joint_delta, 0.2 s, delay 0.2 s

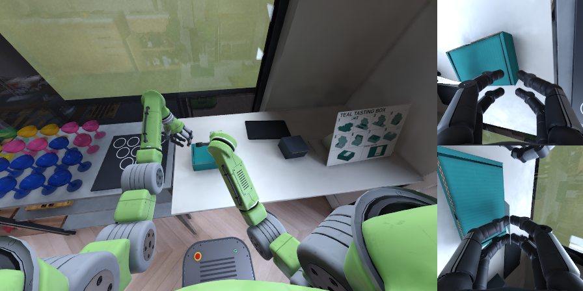R joints -25 -19 55 93 16 -105 52, 564 -52 938, 71 1 -71, 71 1 71, 0, tips 18 -5 146, 18 6 146, -18 6 146, -18 -5 145. L joints -1 26 49 34 81 -148 -35, 607 103 899, -8 -33 -94, 23 91 -34, 20, tips 18 18 146, 18 -18 147, -18 -18 147, -18 18 147. Torso joints 641. Base. Head -7 52. Camera 109 -9 1481, 61 -7 -79, -12 -99 0

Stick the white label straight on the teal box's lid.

R499489476502479542492500t500512494i500480489m500481489r500515493 L471519484485488542533499i500500500m500500500r500500500 B500500500 E500500
